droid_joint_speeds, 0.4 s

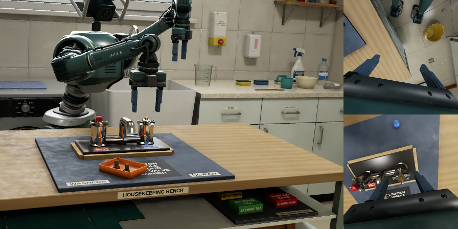R joints 87 69 -66 79 85 -110 59, 461 -488 148, -1 0 -100, 77 64 0, 69. L joints 126 10 -96 80 -55 97 -110, 417 -9 277, 0 0 -100, 0 100 0, 110. Torso joints 341. Base. Camera 1015 -1974 458, -29 93 -20, 95 31 6

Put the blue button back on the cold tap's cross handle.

[-0.24, 0.25, 0.06, 0.89, 0.26, 0.15, 0.67, 0.37, 0.00, 0.00, 0.00, 0.00, 0.00, 0.00, 0.00, 0.00, 0.000, 0.000, 0.000, 0.000]
